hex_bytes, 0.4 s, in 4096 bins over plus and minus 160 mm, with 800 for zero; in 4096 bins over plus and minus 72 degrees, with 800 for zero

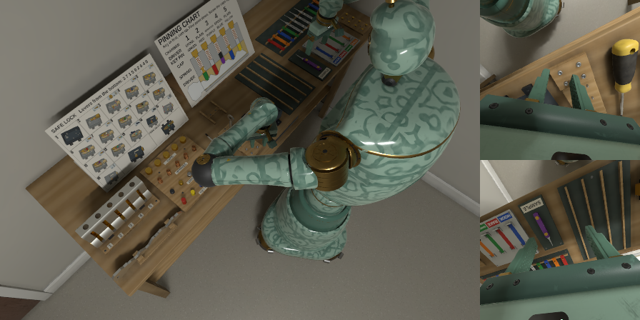R 338 903 960, 0 100 0, -75 0 -66, 83. L 111 1046 594, 0 100 -1, -98 0 -18, 36. Base. Camera 1950, 4 89 45, 100 -4 0

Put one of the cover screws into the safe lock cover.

8008008008008008003F27FB8058838018007FAC73800800800
